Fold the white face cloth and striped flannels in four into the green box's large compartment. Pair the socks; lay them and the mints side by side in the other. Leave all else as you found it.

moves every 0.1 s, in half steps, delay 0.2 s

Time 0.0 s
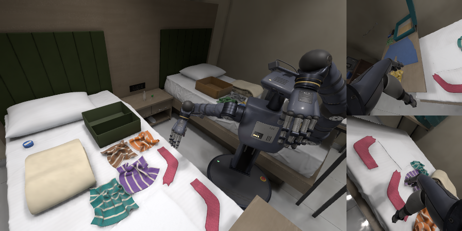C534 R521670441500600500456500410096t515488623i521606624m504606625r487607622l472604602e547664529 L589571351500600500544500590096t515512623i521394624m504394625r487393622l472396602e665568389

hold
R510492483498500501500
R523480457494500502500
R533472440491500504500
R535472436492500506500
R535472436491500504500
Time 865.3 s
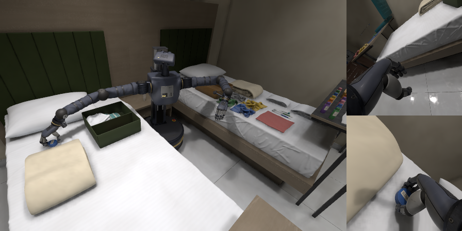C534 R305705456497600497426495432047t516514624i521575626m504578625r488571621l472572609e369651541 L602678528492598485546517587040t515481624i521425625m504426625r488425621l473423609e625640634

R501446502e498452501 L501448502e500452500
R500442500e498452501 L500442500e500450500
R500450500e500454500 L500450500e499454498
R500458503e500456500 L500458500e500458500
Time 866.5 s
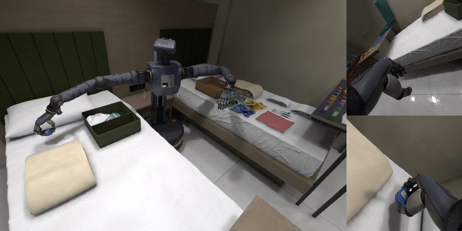C534 R305681456497600497426495433047t516514624i521574626m504578625r488571621l472572609e369625540 L602654528492598484546517587040t515481624i521425625m504426625r488425621l473423609e625615634

hold
R518486512
R537472521
R543462526
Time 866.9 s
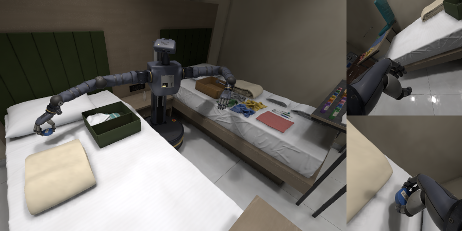C534 R305681457497600497426496432047t516514624i521574626m504578625r488571621l472572609e369626540 L602654527492598485546517587040t515481624i521425625m504426625r488425621l473423609e625615634

R543462526
R543464526
R543466526
R541466527500500500500
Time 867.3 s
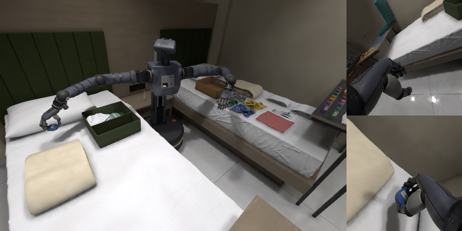C534 R314673462496600496426495433047t515514624i521574626m504578625r488571621l472572609e362627555 L602654528492598485546517587040t515481624i521425625m504426625r488425621l473423609e625615634

R545468525
R557476518
R570488512502500499500
R576494510503502500500
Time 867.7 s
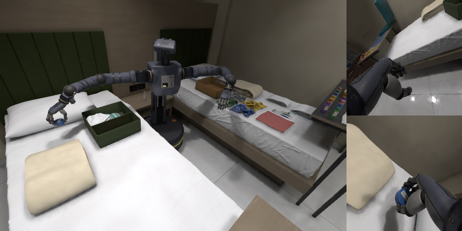C534 R324666468496600496426494433047t515514624i521574626m504578625r488571621l472572609e359630564 L602654528492598485546517587040t515481624i521425625m504426625r488425621l473423609e625615634

R577494509500502500500
R576494510500502500500
R574494511
R576494510
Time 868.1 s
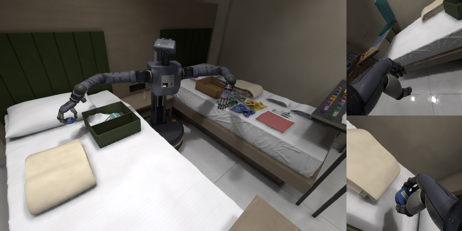C534 R340664470495600496425493434047t515514624i521574626m504578625r488571621l472572609e358630568 L602654527492598485546517587040t515481624i521425625m504426625r488425621l473423609e625615634

R577494509500502500500e501502494
R576492510e504506488
R573492510
R566500507
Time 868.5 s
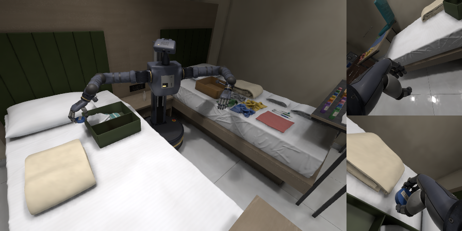C534 R355663472494600496425493435047t515514624i521574626m504578625r488571621l472572609e358630569 L602654528492598485546517587040t515481624i521425625m504426625r488425621l473423609e625616634

R559508507500500500500
R553508506
R553508506
R553508506500500500500
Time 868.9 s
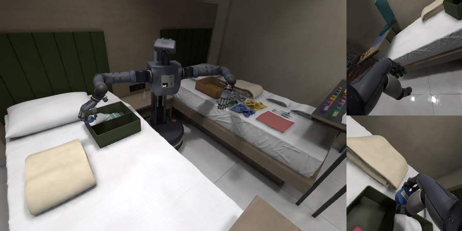C534 R369663474494600495424492435047t515514624i521574626m504578625r488571621l472572609e359629566 L602654528492598485546517587040t515481624i521425625m504426625r488425621l473423609e625615634

R555508505
R553508506
R551510506500500500500
R535516505
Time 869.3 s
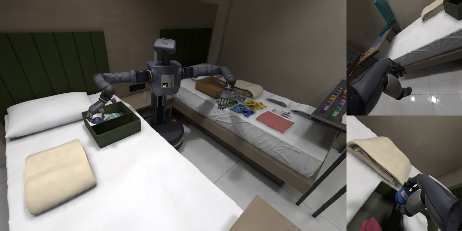C534 R383665475493600495424492435047t515514624i521574626m504578625r488571621l472572609e360628562 L602654528492598485546517587040t515481624i521425625m504426625r488425621l473423609e625615634

R517524503t501519498m501495500r500498500
R508528501
R507526503
R504516502
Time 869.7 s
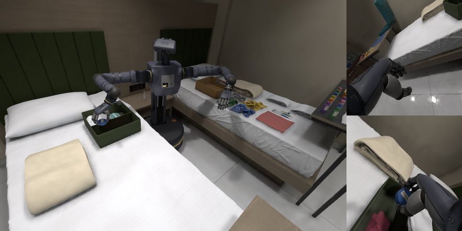C534 R389669476493600495424491435047t516514624i521574626m504578625r488571621l472572609e361627559 L602654528492598485546517587040t515481624i521425625m504426625r488425621l473423609e625615634

hold
Rt501519497r500497499
hold
R500500500
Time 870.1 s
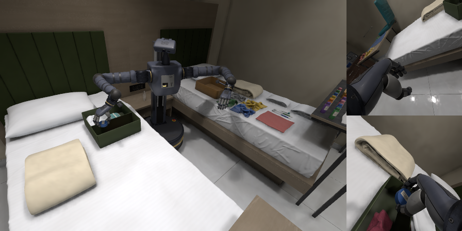C534 R390672476493600495424491435047t516514625i521574626m504578626r487572622l472572609e361627558 L602654528492598484546517587040t515481624i521425625m504426625r488425621l473423609e625615634

R497510500
R494522499
R494526499
R494526499
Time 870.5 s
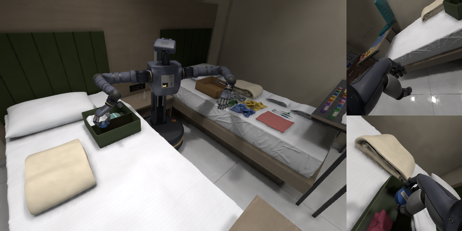C534 R389674476493600495424492435047t516514625i521574626m504578626r487571621l472572609e361627559 L602654528492598484546517587040t515481624i521425625m504426625r488425621l473423609e625615634

R496526498
R496526498
R496530498
R497534500
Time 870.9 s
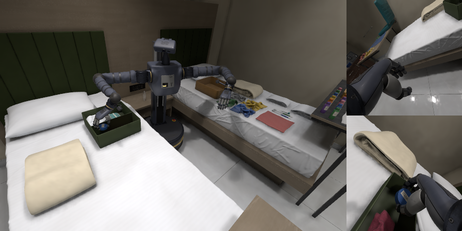C534 R388680476493600495424492435047t516514625i521574626m504578626r487571621l472572609e361627559 L602654528492598484546517587040t515481624i521425625m504426625r488425621l473423609e625615634

R500536500
R500536500
R497536500
R497536500
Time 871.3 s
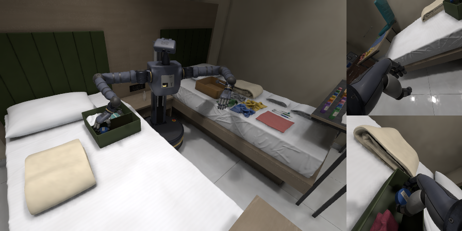C534 R388687475493600495424492435047t516514625i521574626m504578626r487571621l472572609e361627558 L602654528492598484546517587040t515481624i521425625m504426625r488425621l473423609e625615634

R500536500
R500534500
R498528501502500499500
R498522501
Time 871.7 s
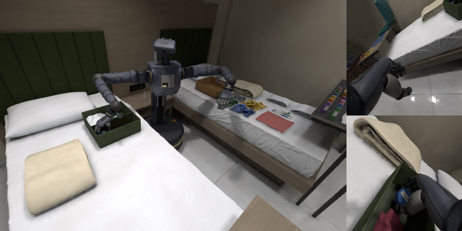C534 R388695475493600495424492435047t516514625i521574626m504578626r487571621l472572609e362626556 L602654528492598484546517587040t515481624i521425625m504426625r488425621l473423609e625615634

R500516500
R500516500
R500516500t500521496m500494498r500498500l500498500
R500516500
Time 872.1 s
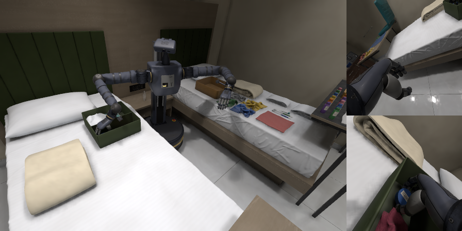C534 R387700475494600495424492435047t516514625i521574626m504578626r487571621l472572609e362626554 L602654528492598484546517587040t515481624i521425625m504426625r488425621l473423609e625615634

R500512500
R500508500
R500506500500500497500
R500506500
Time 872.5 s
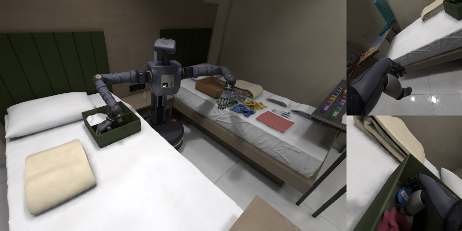C534 R387703475494600495424492435047t516514625i521574626m504578625r487571622l472571609e363627553 L602654528492598484546517587040t515481624i521425625m504426625r488425621l473423609e625615634

R500506500
R500506500
hold
hold
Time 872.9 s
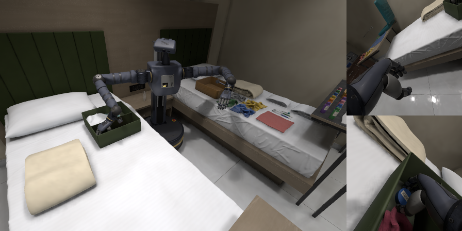C534 R388704475495600496424493435047t516514624i521574626m504578625r487571622l472571609e363627553 L602654528492598484546517587040t515481624i521425625m504426625r488425621l473423609e625615634

R500502500500500503500t500518497i500490498m500495499r501499500l501501500
R500500500t500509499i500498499m500499499r501505500l500507500
Rt499499500i500507500m500505500r500511500l500514500
Rt499495500i500509500m500506500r500511500l501512500
Rt499494500i500509500m500506500r500509500
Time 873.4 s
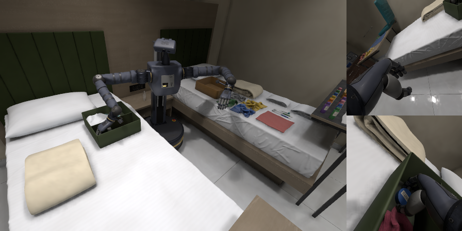C534 R388705475494600495424492435048t516514624i521576625m504579625r488574622l472575610e363627553 L602654528492598484546517587040t515481624i521425625m504426625r488425621l473423609e625615634

Rt499494500i500505500l500504500
Rt500495500i500501500m500505499r500502500
Rt500495500m500505499
Rm500506499
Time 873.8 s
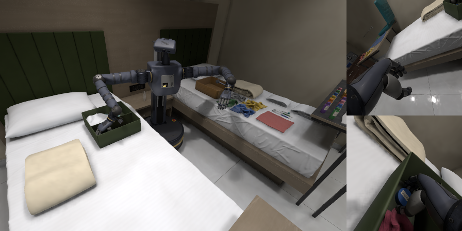C534 R388705476494600495424492435058t515511624i521585626m504582626r488585622l473586610e363627553 L602654528492598484546517587040t515481624i521425625m504426625r488425621l473423609e625615634

Rt500496500
Rm500506500
hold
R497500500
R497494500t500498500m501505500
R499486498
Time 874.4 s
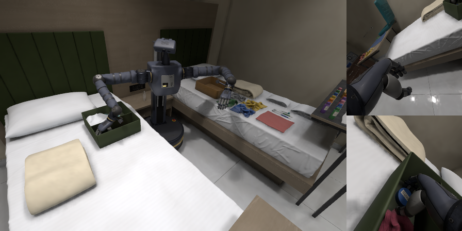C534 R388705476494600495424492435061t515508624i521584626m504584625r487585622l472587610e363627553 L602654528492598484546517587040t515481624i521425625m504426625r488425621l473423609e625615634

R499482498t500501500
R500480500t500502500m500501500
R500482500
R500484500m499500500e498504511
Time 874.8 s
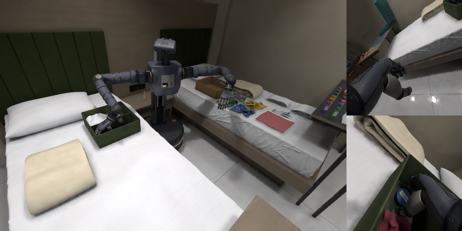C534 R388702476494600495424492435064t515507624i521584626m505587625r487585622l472587610e363626553 L602654528492598485546517587040t515481624i521425625m504426625r488425621l473423609e625615634

R500482500498500501500t500501500m499499500e498506511
R500480500m500498500
R500470500m500498500
R501460502m500498500
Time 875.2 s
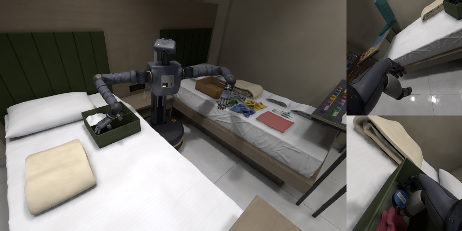C534 R388698476493600494424491435062t515509624i521584626m504587625r487585622l472587610e362627555 L602654528492598485546517587040t515481624i521425625m504426625r488425621l473423609e625616634

R503452500
R502452503m500499500
R501452502498500501500
R501452502
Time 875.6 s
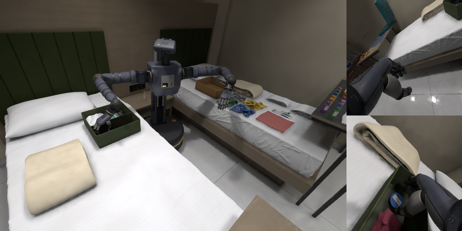C534 R388689476493600494424491435061t515509624i521584626m504585625r487585622l472587610e361627557 L602654528492598484546517587040t515481624i521425625m504426625r488425621l473423609e625615634

R503452500
R503452500
R501452502
R502452503500500503500
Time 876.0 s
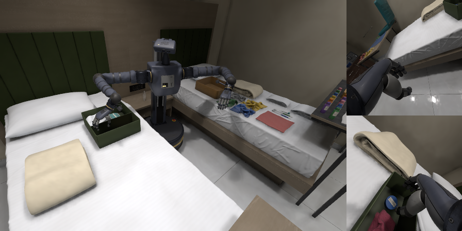C534 R388680476493600493424490435061t515509624i521584626m504585625r487585622l472587610e361627559 L602654528492598485546517587040t515481624i521425625m504426625r488425621l473423609e625615634

R503446515500498503500
R503440525500496500500e497514520
R502438530500494500500e493514522
R502438530498494501500
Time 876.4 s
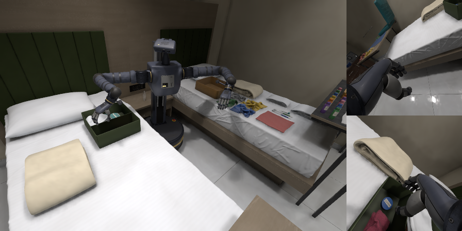C534 R389667478492599493425489435061t515509624i521584626m504585625r487585622l472587610e360627560 L602654527492598485546517587040t515481624i521425625m504426625r488425621l473423609e625615634

R502438530501494502500
R504436529500494500500
R504438529500494500500
R502440530500494500500
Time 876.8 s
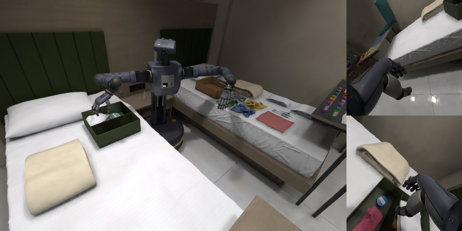C534 R389653485492599492428489431061t515509624i521584626m504585625r487585622l472587610e359629564 L602654528492598485546517587040t515481624i521425625m504426625r488425621l473423609e625615634

R503450532498494501500
R501460533500496503500
R501466533501496502500
R502466530500494500500
